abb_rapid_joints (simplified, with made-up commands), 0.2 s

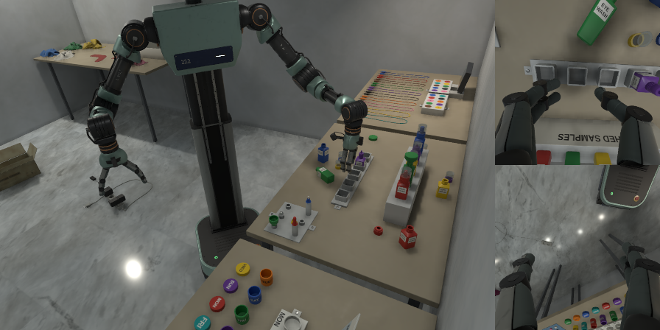R joints 0 38 109 39 -105 -90, 410 -386 222, 0 0 -100, -21 98 0, 126, tips 0 -75 146, 12 74 147, -12 74 147. L joints 9 34 76 34 -87 -53, 455 478 120, 0 0 -100, -70 71 0, 51, tips 0 35 146, 12 -34 147, -12 -34 147. Torso joints 901. Base. Camera 1466 -117 897, -82 15 -55, 24 97 -9
T_ROB_R: MoveAbsJ [0.0,37.6,109.5,39.1,-105.1,-90.2], v10, fine, tool0;
T_ROB_R: g_MoveTo 126.1;
T_ROB_R: Set_thumb [0.0,-74.9,145.6];
T_ROB_R: Set_index [11.5,73.7,146.7];
T_ROB_R: Set_middle [-11.5,73.7,146.7];
T_ROB_L: MoveAbsJ [9.5,34.2,75.7,33.9,-87.4,-53.3], v10, fine, tool0;
T_ROB_L: g_MoveTo 51.3;
T_ROB_L: Set_thumb [0.0,34.7,145.7];
T_ROB_L: Set_index [11.5,-33.6,146.8];
T_ROB_L: Set_middle [-11.5,-33.8,146.5];
Set_torso [900.8];
Set_base [0.0,0.0,0.0];

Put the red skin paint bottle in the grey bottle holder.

T_ROB_R: MoveAbsJ [0.1,37.6,109.4,39.1,-105.1,-90.2], v10, fine, tool0;
T_ROB_R: Set_index [11.5,73.6,146.8];
T_ROB_R: Set_middle [-11.5,73.6,146.8];
T_ROB_L: MoveAbsJ [10.6,32.8,75.5,32.3,-88.2,-53.1], v40, fine, tool0;
T_ROB_L: Set_thumb [0.0,34.8,145.7];
T_ROB_L: Set_index [11.5,-33.8,146.7];
T_ROB_L: Set_middle [-11.5,-33.6,146.4];
Set_base [0.2,0.1,0.0];
